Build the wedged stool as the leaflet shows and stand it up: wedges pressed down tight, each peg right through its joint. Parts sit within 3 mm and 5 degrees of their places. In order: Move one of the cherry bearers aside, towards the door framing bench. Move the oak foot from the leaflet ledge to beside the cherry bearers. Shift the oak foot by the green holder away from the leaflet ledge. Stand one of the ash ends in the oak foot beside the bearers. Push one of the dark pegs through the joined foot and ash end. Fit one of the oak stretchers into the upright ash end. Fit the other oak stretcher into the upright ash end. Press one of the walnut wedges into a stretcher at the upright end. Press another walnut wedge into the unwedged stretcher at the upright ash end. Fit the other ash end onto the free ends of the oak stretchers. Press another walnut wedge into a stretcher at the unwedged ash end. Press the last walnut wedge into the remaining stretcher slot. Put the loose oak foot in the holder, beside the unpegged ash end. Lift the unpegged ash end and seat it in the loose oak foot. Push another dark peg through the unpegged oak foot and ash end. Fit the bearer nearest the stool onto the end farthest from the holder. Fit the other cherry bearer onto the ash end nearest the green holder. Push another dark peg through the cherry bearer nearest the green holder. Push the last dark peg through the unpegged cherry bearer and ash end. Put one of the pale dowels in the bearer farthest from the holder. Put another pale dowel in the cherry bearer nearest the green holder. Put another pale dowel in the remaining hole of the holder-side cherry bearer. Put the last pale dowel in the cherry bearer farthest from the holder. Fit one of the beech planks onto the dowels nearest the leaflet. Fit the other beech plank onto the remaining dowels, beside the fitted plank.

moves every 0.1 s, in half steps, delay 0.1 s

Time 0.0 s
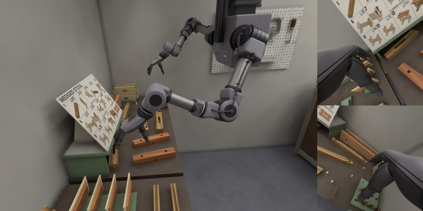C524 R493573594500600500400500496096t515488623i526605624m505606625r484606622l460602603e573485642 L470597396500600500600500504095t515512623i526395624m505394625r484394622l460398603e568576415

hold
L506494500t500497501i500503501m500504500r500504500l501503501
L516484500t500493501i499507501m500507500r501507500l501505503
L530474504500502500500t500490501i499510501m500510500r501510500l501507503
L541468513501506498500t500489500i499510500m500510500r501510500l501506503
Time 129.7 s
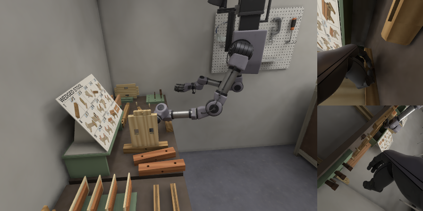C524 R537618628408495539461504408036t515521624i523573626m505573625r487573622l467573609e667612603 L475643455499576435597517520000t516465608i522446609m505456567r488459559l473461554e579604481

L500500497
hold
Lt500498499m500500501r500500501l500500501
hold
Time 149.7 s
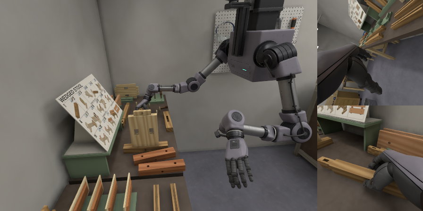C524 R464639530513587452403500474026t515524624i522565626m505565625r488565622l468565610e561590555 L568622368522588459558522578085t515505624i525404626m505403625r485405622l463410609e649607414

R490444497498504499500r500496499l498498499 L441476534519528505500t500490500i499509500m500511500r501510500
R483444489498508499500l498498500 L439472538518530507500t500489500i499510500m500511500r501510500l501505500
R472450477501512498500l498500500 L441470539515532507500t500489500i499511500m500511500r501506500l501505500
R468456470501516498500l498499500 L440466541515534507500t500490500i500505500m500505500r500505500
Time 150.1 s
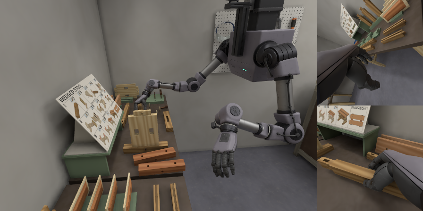C524 R461628528511586451402500478026t515524624i522565626m505565625r488565622l468565609e560588552 L555617377511594467574515566059t515491625i524416625m505417625r486417622l465419609e641609415

R471468473498514499500l498499500 L443462541512534507500t500497500i500505500m500504500r500504500
R480480483500510500500l498499500 L448460540509534511500t500497500
R490490494l498499500 L451458543508534512500t500498500i500503500
Rr500495498l498498500 L454456542507534511500t500499500i500501500
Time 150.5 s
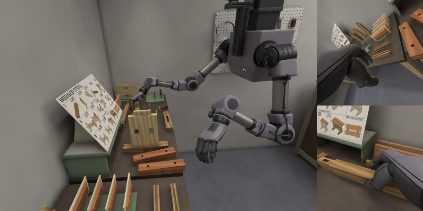C524 R456622523507587450401501487026t515524624i522565626m505565625r488565622l468565609e557585548 L542609386497596473587516546047t515485625i523423625m505423625r486422622l465422609e633609416

Rl498498500 L453452544505536512500t500499500
Rm500494498l498498500 L457450545503534513500
Rr500496499l498498500 L463452542500532513500
Rl498498500 L467452540500530513500
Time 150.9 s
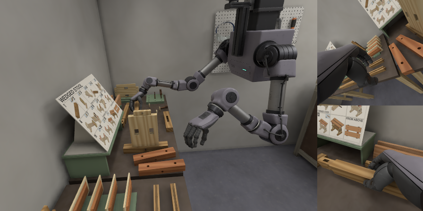C524 R456622523507587451401501487026t515524624i522565626m505565625r488565622l468565609e557585548 L532598396482596478595523522045t515484625i523423625m505423625r486422622l465422609e625609417

Ri499481493l498498500 L476464529501522511500
Rl497498500 L485478518502514507500
Rl497498500 L494490508500506503500
Rl497498499
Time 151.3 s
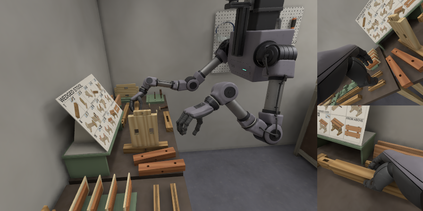C524 R456622523507587451401501487026t515524624i522565626m505565625r488565622l468565609e557585548 L527591401473594482595529508045t515484625i523423625m505423625r486422622l465422609e621608416

Rl497498499
Rl497498500 L500500500
Rl497500500 B499500500
Rl497499500 B492503501
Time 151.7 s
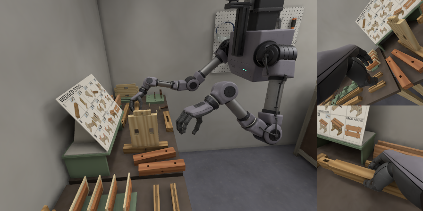C524 R456622523507587450401501487026t515524624i522565626m505565625r488565622l468565609e557585548 L527591402473594481595529508045t515484625i523423625m505423625r486422622l465422609e621608416

Rl497499500 B479509503
Rl497499500 B465515505
Rl497499500 B455519507
Rl497499500 B451521507
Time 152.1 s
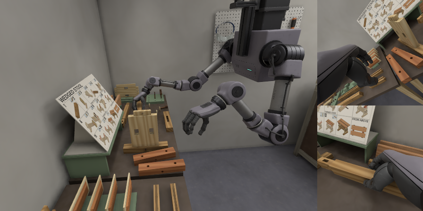C524 R467622518508587451401501486026t515524624i522565626m505566625r488565622l468566609e571585543 L540591397473594481595529509045t515484625i523423625m505423625r486422622l465422609e637608412

Rl497499500 B452521507
Rl497499500 B456519506
Rl497499500 B466514505
Rm500494499l497499500 B480508503
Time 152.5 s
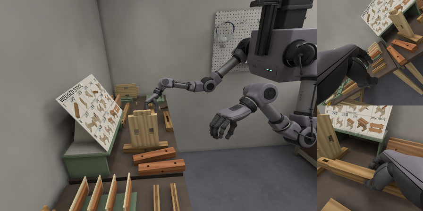C524 R488622508509587451401501484026t515524624i522565626m505566625r488565622l468566609e590585536 L563591389473594481595529511045t515484625i523423625m505423625r486422622l465422609e658608406

R493492502500500500500l497499500
R493492502r500495498l497499500
Rm500494498l497499500
Rl497499500
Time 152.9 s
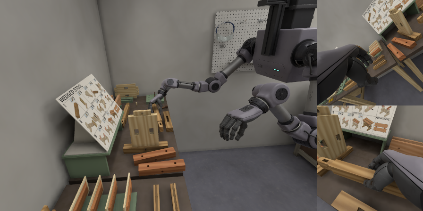C524 R491621507509587451401501484026t515524624i522565626m505566626r488565622l468566609e591585535 L566591388473594481595529511045t515484625i523423625m505423625r486422622l465422609e660608406

Rr500496499l496499500
Rt504532488l496499500
Rl496499500
Rl496499500
